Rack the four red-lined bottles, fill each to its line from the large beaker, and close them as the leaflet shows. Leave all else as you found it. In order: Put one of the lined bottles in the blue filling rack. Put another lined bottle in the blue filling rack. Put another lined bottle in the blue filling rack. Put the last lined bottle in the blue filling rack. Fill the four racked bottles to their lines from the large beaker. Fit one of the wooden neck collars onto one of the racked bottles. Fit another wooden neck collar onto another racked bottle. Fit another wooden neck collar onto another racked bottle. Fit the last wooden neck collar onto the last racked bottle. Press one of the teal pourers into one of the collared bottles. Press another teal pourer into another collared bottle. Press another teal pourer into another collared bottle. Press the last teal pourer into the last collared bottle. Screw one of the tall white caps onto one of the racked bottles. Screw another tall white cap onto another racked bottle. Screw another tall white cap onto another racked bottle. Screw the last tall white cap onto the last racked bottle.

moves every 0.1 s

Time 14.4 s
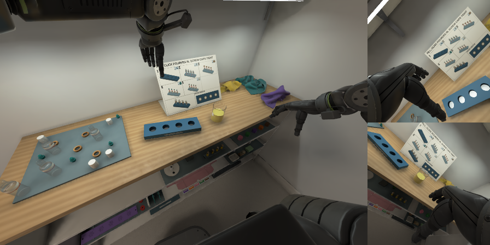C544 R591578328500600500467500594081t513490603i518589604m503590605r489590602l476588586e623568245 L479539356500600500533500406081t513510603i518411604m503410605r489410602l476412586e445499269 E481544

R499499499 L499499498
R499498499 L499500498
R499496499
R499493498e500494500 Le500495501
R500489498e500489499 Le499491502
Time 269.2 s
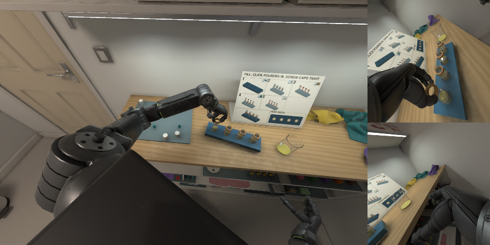C553 R608638263502534594600500498081t513490603i518589604m504590605r489590602l476588586e555610155 L546626351500600500402500479026t512481604i520444605m505441605r491464547l482464543e452596327 E536552

hold
hold
hold
hold
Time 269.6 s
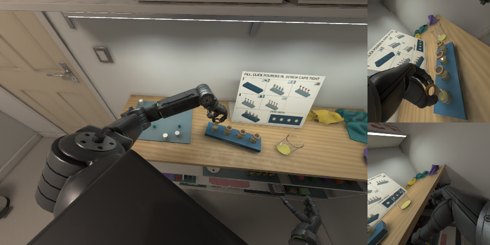C553 R608638263502534594600500498081t513490603i518589604m504590605r489590602l476588586e555610155 L546626351500600500402500479026t512481604i520444605m505441605r491464547l482464543e452596327 E536552

hold
hold
hold
hold
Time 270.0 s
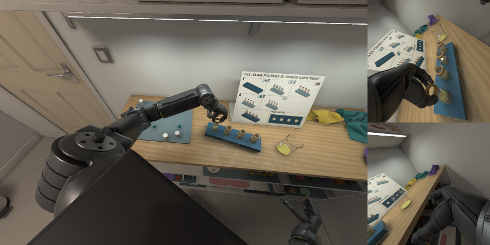C553 R608638263502534594600500498081t513490603i518589604m504590605r489590602l476588586e555610155 L546626351500600500402500479026t512481604i520444605m505441605r491464547l482464543e452596327 E536552

hold
hold
hold
hold
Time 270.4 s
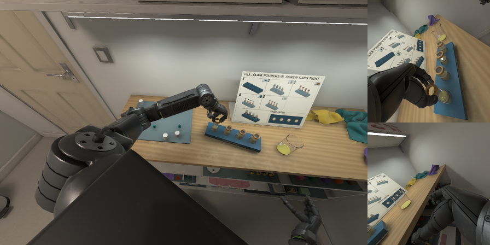C553 R608638263502534594600500498081t513490603i518589604m504590605r489590602l476588586e555610155 L546626351500600500402500479026t512481604i520444605m505441605r491464547l482464543e452596327 E536552

L499502499
L499504499
L499506499
L500507499
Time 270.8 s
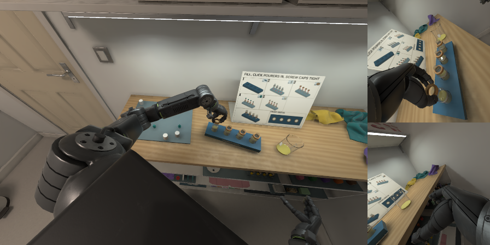C553 R608638263502534594600500498081t513490603i518589604m504590605r489590602l476588586e555610155 L545627351500600500402500479026t512481604i520444605m505441605r491464547l482464543e452596327 E536552

L500508499
L500508499
L499508499
L499507499
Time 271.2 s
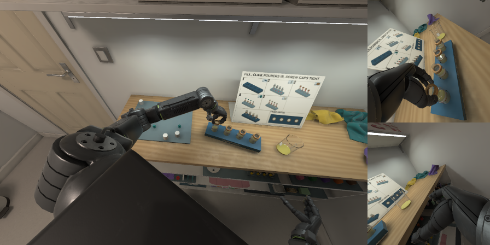C553 R608638263502534594600500498081t513490603i518589604m504590605r489590602l476588586e555610155 L546630350500600500402500480026t512481604i520444605m505441605r491464547l482464543e452597326 E536552

L499507499
L499507499
L499507499501500499500
L499507499t502488498
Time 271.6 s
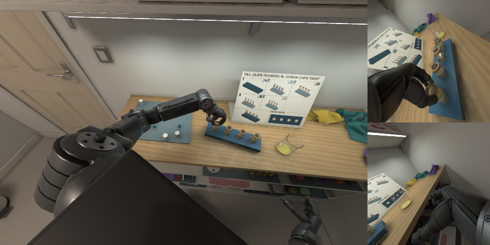C553 R608638263502534594600500498081t513490603i518589604m504590605r489590602l476588586e555610155 L546632350500600500402500480026t512481604i520444605m505441605r491464547l482464543e452598326 E536552

L499507500
L499506500
hold
L500501499
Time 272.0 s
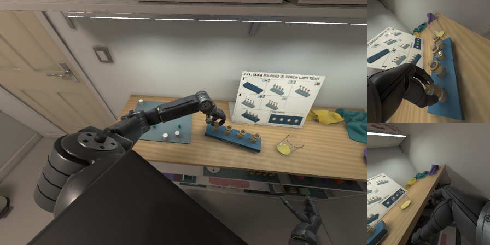C553 R608638263502534594600500498081t513490603i518589604m504590605r489590602l476588586e555610155 L546634351500600500402500480026t512481605i520444605m505442605r491464547l482464543e452598325 E536552

hold
hold
hold
hold
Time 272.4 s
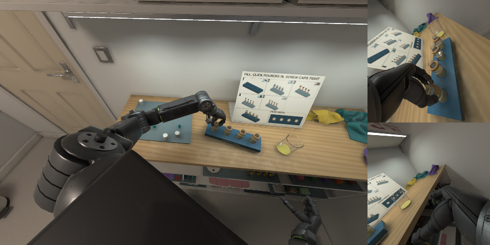C553 R608638263502534594600500498081t513490603i518589604m504590605r489590602l476588586e555610155 L546634350500600500402500480026t512481605i520444605m505442605r491464547l482464543e452599325 E536552

hold
hold
hold
hold
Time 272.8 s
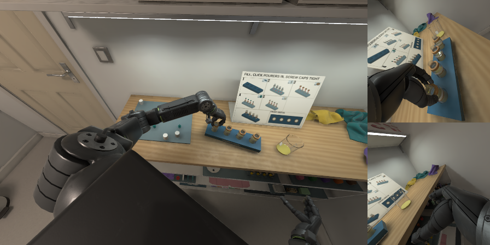C553 R608638263502534594600500498081t513490603i518589604m504590605r489590602l476588586e555610155 L546634350500600500402500480026t512481605i520444605m505442605r491464547l482464543e452599325 E536552

hold
hold
hold
hold
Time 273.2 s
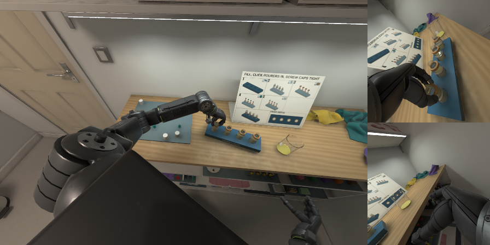C553 R608638263502534594600500498081t513490603i518589604m504590605r489590602l476588586e555610155 L546634350500600500402500480026t512481605i520444605m505442605r491464547l482464543e452599325 E536552

hold
hold
hold
hold
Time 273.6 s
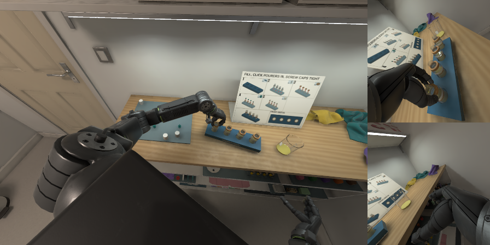C553 R608638263502534594600500498081t513490603i518589604m504590605r489590602l476588586e555610155 L546634350500600500402500480026t512481605i520444605m505442605r491464547l482464543e452599325 E536552

hold
hold
hold
hold
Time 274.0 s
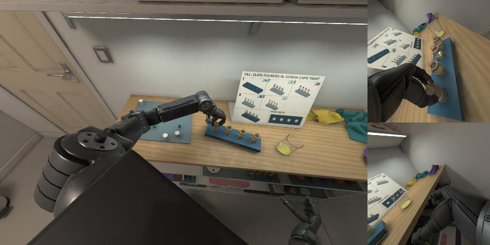C553 R608638263502534594600500498081t513490603i518589604m504590605r489590602l476588586e555610155 L546634350500600500402500480026t512481605i520444605m505442605r491464547l482464543e452599325 E536552

hold
Lt501487497m501504499
hold
hold
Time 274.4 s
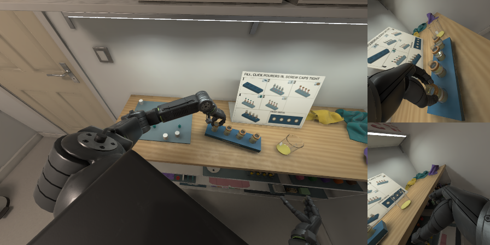C553 R608638263502534594600500498081t513490603i518589604m504590605r489590602l476588586e555610155 L546634350500600500402500480026t512481604i520444605m505441605r491464547l482464543e452599325 E536552

hold
hold
hold
hold
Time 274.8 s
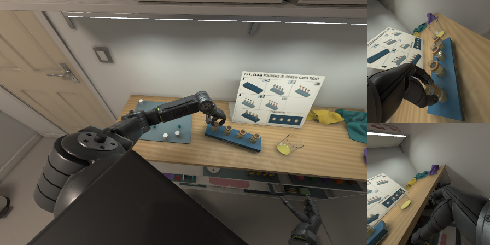C553 R608638263502534594600500498081t513490603i518589604m504590605r489590602l476588586e555610155 L546634350500600500402500480026t512481604i520444605m506441605r491464547l482464543e452599325 E536552

hold
hold
hold
hold
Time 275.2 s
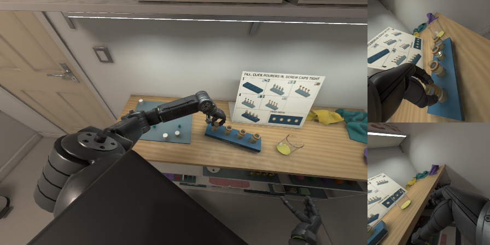C553 R608638263502534594600500498081t513490603i518589604m504590605r489590602l476588586e555610155 L546634350500600500402500480026t512481604i520444605m506441605r491464547l482464543e452599325 E536552

hold
hold
hold
hold
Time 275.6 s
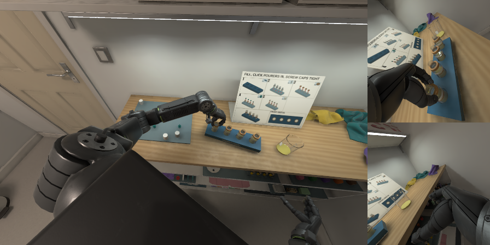C553 R608638263502534594600500498081t513490603i518589604m504590605r489590602l476588586e555610155 L546634350500600500402500480026t512481604i520444605m506441605r491464547l482464543e452599325 E536552

hold
hold
hold
hold
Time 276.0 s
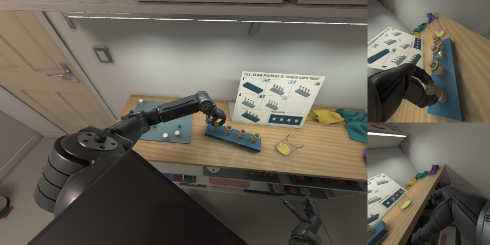C553 R608638263502534594600500498081t513490603i518589604m504590605r489590602l476588586e555610155 L546634350500600500402500480026t512481604i520444605m506441605r491464547l482464543e452599325 E536552

hold
hold
hold
hold
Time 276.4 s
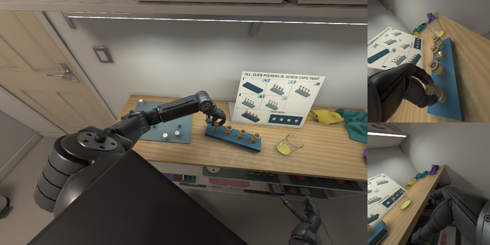C553 R608638263502534594600500498081t513490603i518589604m504590605r489590602l476588586e555610155 L546634350500600500402500480026t512481604i520444605m506441605r491464547l482464543e452599325 E536552

hold
hold
hold
hold
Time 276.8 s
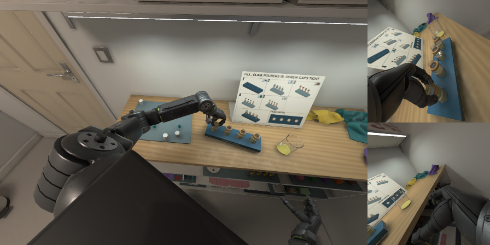C553 R608638263502534594600500498081t513490603i518589604m504590605r489590602l476588586e555610155 L546634350500600500402500480026t512481604i520444605m506441605r491464547l482464543e452599325 E536552

hold
hold
hold
hold
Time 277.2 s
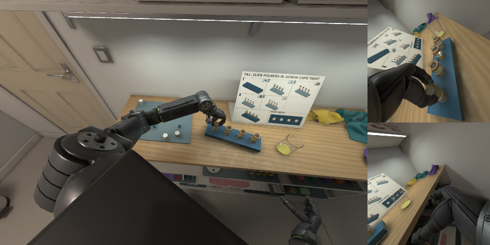C553 R608638263502534594600500498081t513490603i518589604m504590605r489590602l476588586e555610155 L546634350500600500402500480026t512481604i520444605m506441605r491464547l482464543e452599325 E536552

hold
hold
hold
hold
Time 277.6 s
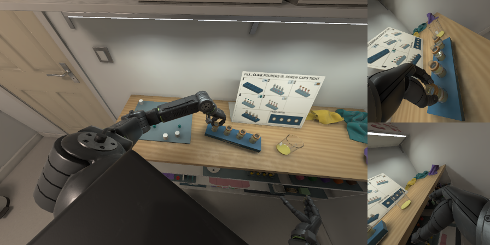C553 R608638263502534594600500498081t513490603i518589604m504590605r489590602l476588586e555610155 L546634350500600500402500480026t512481604i520444605m506441605r491464547l482464543e452599325 E536552

hold
hold
hold
Lt502490498i500505499
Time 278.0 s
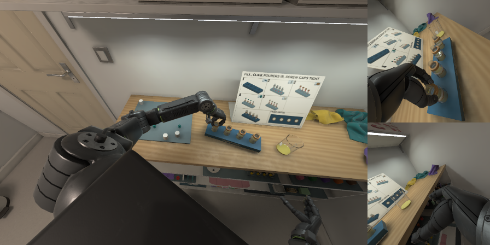C553 R608638263502534594600500498081t513490603i518589604m504590605r489590602l476588586e555610155 L546634350500600500402500480026t512481604i520444605m506441605r491464547l482464543e452599325 E536552

L499498499t501497500i500502500m500501500
L499497499t500501500i500499500m500499500
L499495499i499499500m500499500
L499488500t500502500i499498500m500498500
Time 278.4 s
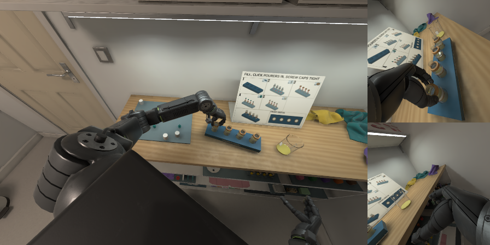C553 R608638263502534594600500498081t513490603i518589604m504590605r489590602l476588586e555610155 L546634350500600500402500480029t512483605i520443606m506440606r491464547l482464543e452598325 E536552

L497481500t500502500i500498500m500497500
L487475502500502500500t500505500i500493500m500494500r500501501l500501501
L472474504500504501500t500506500i500491500m500493500r500502503
L455481507500507500500t500504500m500495500r500501505l500501503
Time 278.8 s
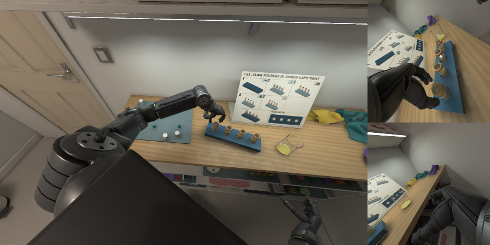C553 R608638263502534594600500498081t513490603i518589604m504590605r489590602l476588586e555610155 L541627351500600501402500482041t512488605i520435606m506433606r492466549l482465544e449596327 E536552

L441490509500508501500l501502504
L432498511499509500500r500500502l501501505
L428503512499509501500r500500502
L427505512499509500500l500500503
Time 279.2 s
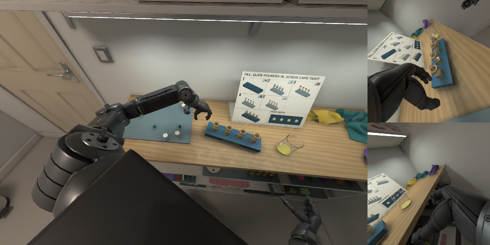C553 R608638263502534594600500498081t513490603i518589604m504590605r489590602l476588586e555610155 L522626355500600500400500491044t512489605i520433606m506432606r492466553l482467549e433590325 E536552

L428507512500509501500r500500502
L430512511500509500500r500500502
L436520510500509501500
L450529508500508501500
